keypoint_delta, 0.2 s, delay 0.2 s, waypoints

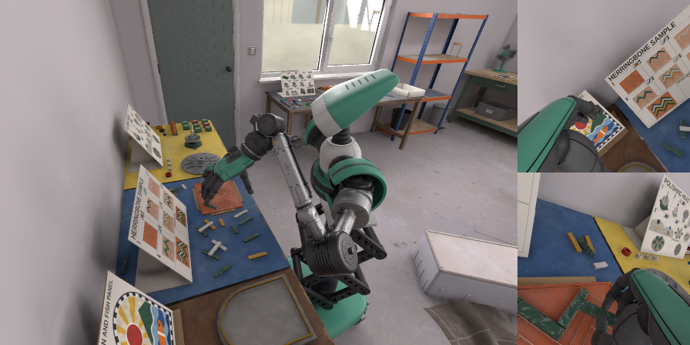R -221 791 1098, -16 98 -11, -94 -12 31, 4, tips 18 33 107, 18 58 108, 7 45 62, -10 42 56, -22 42 51. L -67 434 562, 0 100 0, 98 0 20, 96, tips 15 12 123, 21 -106 124, 4 -106 125, -13 -107 122, -28 -104 102. Base. Camera 837, 2 55 84, 100 -3 0

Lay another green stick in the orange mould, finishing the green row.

R480522520487500511497500513t500504497i501495497m500499501r500500500l501500500 L500500500502499499501500499 B500500500
